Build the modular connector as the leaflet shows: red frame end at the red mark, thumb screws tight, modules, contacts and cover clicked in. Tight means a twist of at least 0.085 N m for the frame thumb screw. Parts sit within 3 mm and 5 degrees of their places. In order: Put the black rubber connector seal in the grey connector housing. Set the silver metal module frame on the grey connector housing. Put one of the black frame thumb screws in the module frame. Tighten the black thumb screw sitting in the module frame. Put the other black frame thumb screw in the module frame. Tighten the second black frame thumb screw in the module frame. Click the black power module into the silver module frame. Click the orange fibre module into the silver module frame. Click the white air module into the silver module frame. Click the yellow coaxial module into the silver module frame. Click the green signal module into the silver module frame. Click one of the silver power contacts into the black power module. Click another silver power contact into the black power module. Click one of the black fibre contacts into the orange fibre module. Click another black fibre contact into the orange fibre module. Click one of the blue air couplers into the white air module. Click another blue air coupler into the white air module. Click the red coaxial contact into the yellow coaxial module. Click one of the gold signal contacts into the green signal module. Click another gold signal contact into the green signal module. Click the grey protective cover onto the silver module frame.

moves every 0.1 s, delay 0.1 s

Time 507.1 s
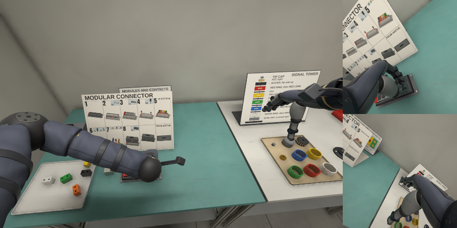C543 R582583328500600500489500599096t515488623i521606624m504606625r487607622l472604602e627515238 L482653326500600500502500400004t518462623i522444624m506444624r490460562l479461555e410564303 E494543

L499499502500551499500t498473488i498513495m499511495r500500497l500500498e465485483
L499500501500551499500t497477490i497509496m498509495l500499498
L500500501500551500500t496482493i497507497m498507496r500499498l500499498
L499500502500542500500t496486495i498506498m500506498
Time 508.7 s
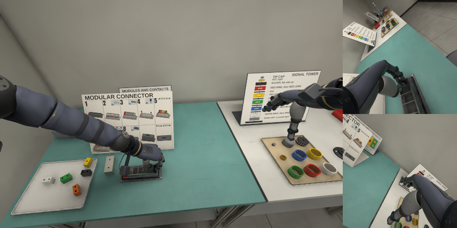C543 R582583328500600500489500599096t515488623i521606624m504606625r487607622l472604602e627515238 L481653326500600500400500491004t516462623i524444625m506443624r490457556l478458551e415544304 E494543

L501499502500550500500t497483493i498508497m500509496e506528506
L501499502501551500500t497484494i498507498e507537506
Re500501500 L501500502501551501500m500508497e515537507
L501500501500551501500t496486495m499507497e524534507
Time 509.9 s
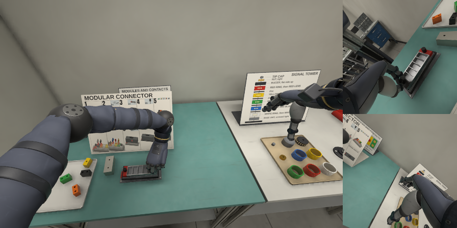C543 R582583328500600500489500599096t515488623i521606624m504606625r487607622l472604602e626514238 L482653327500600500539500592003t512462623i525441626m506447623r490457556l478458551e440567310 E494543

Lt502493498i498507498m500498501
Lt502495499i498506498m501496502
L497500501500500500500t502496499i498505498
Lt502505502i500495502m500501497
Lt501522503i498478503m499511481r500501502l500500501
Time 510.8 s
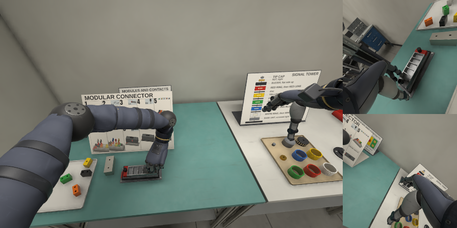C543 R582583328500600500489500599096t515488623i521606624m504606625r487607622l472604602e627514237 L482653328500600501541499591048t515504625i520424629m505457583r490459562l479461554e441566309 E494543

Li497467494m501500495r500500502
Li496461491l500500502
Li497489496m500499498r500500502
Li499502501r500500502
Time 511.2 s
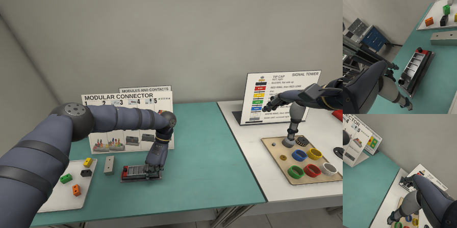C543 R582583328500600500489500599096t515488623i521606624m504606625r487607622l472604602e627515238 L482653327500600500541500591074t515512623i516388621m506457575r490459564l479461559e441566310 E494543

L500500500499494499500t500494501i500512504
L499500495498481495500t500489501i500519503r500501501
L498500492498470491500t500486501i500518502
L497500495499465489500t500488500i500513500
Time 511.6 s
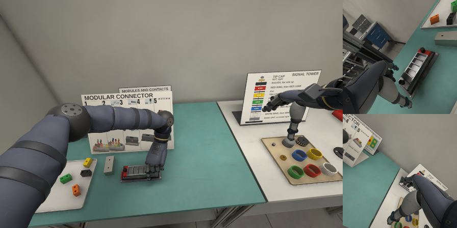C543 R582583328500600500489500599096t515488623i521606624m504606625r487607622l472604602e626514237 L482653325505600499523500597057t515503624i515406625m506457575r490460566l479461560e432567309 E494543

L497500498500464489500t500489500i500512500
L498500499501464489500t500487500i500512500
L499500498502465489500t500487500i500512500
L499500497504465489500t500489500i500512500
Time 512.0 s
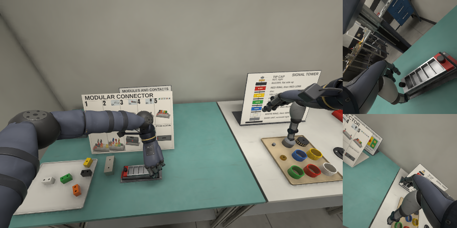C543 R582583328500600500489500599096t515488623i521606624m504606625r487607622l472604602e627514237 L482653325519598507471499596033t515487625i515422625m506457575r490460566l479461560e412569303 E494543

L499500497505465489500t500491500i500505500e455499477
L499500497507465490500t500492500i500505500
L500501497508465492500t500495499i500508499m500500499r500500499l500500499
L501501497509465493500t502480494i503524493m500500497r500500497l500500498
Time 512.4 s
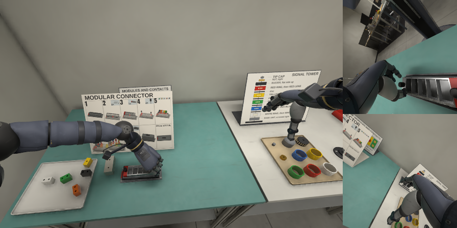C543 R582582328500600500489500599096t515488623i521606624m504606625r487607622l472604602e627514238 L482653325524593527427499569017t515476625i516431625m506457575r490460566l479461560e395568293 E494543

L502500497508469494500t499500500i500501500m500499500r500499500l501500500
L503499497506479496500t499504502i498492502r500500501l500500501
L504499497504487497500i498487503l500500501
L502499499503491498500i499496501
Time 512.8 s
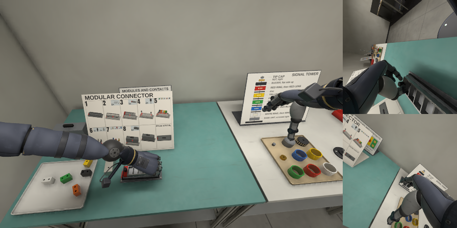C543 R582582328500600500489500599096t515488623i521606624m504606625r487607622l472604602e627514238 L482653324517588544407500536013t515473624i515435625m506456574r490460566l479461560e398555296 E494543

L500499500503491499500e521478511
L499500500503491500500e512490506
L499501499503491500500e505497503
L500501499502492500500
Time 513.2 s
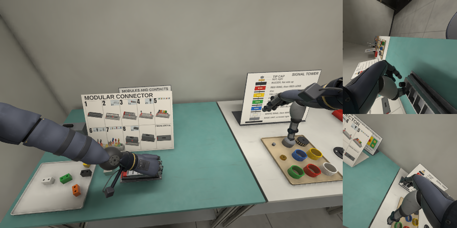C543 R582583328500600500489500599096t515488623i521606624m504606625r487607622l472604602e627514238 L482653324512586550403500523015t515474625i515432626m506456574r490460566l479461560e404549299 E494543

L500501499502494500500e504501502
L500500500501496500500
hold
hold
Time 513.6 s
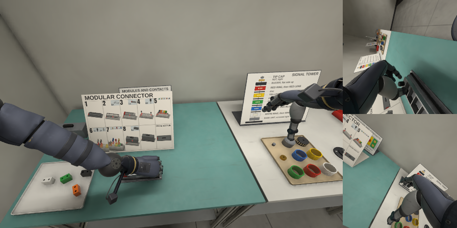C543 R582583328500600500489500599096t515488623i521606624m504606625r487607622l472604602e627514238 L482653324507585552401500515015t515474625i515433626m506456574r490460566l479461560e405549300 E494543

hold
hold
hold
L501499503t500492500i500506500
L501499506
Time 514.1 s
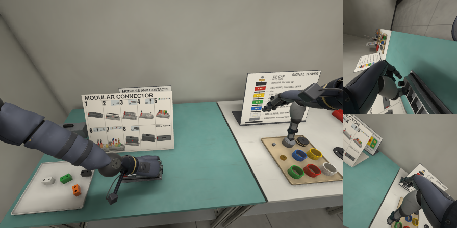C543 R582583328500600500489500599096t515488623i521606624m504606625r487607622l472604602e627514238 L482653324508585552401500515015t515474625i515433626m506456574r490460566l479461560e405549300 E494543

L500500505t500492499i500507499
Lt500493499i501507499
Lt500499500i501506500
L500499500501502500500t501493498i501507498
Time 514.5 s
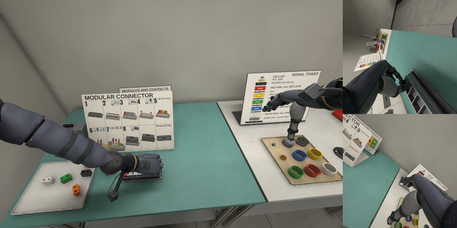C543 R582583328500600500489500599096t515488623i521606624m504606625r487607622l472604602e627514238 L482653326508585552401500515003t515466625i516440626m506456574r490460566l479461560e405549300 E494543

L500500500501508499500t503475490i504523490m500501497r500499498l500500498
L499500500500514499500t505461479i507535479m500500497r500500497l501500497
L498500500500518500500t505457474i507538475m500500497r500500497
L498500499500519500500t504457474i506540473m500500497r500500497l501499497
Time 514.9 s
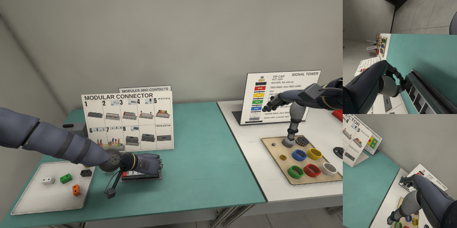C543 R582583328500600500489500599096t515488623i521606624m504606625r487607622l472604602e627514237 L482653326515585551404500528000t517464624i517442625m506456572r490460564l479461557e397555295 E494543

L499500499500518500500t504458475i508540474m500500497r500500497
L499500499500518500500t504459476i509541473m500500497r500500497l500500498
L499500499499519500500t504460477m500500497r500500497l500500498
L499500499499519500500
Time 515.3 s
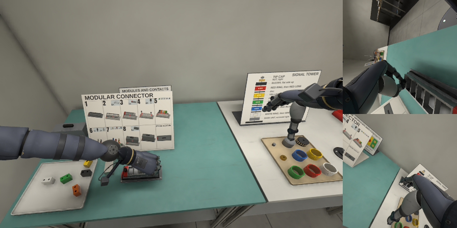C543 R582583328500600500489500599096t515488623i521606624m504606625r487607622l472604602e627514237 L481653326528584546415500553000t518461623i516440626m506456568r490460560l479460554e391566290 E494543

L499500498500519500500t502462477i510543472m500500497r500499497l500499498
L499500498500519500500
L500500499499519500500t501463478i510544471m500500497l500499498
L500500498499518500500t500464479m500499498r499499499
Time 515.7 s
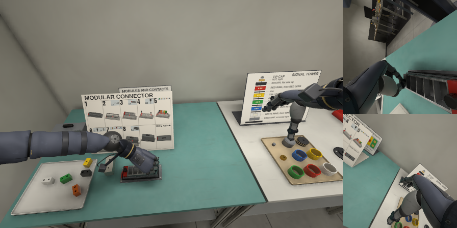C543 R582583328500600500489500599096t515488623i521606624m504606625r487607622l472604602e627514237 L481653327539584536433500574000t519460623i515439626m506456565r491459557l479459552e393571291 E494543

L500500498500518500500
L499500498500519500500
L499500498499519500500t498465480i510546470r500498499l500499500
L499500498499519501500
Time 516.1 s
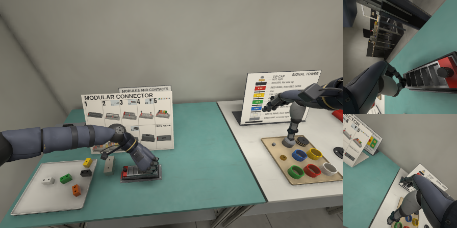C543 R582583328500600500489500599096t515488623i521606624m504606625r487607622l472604602e627514237 L481653327548584525454499589000t520459623i515439626m506455563r490458556l478459551e398573294 E494543

L499500498499519501500
L499500498499518500500t496466480i510546469
L498500497500512500500
hold
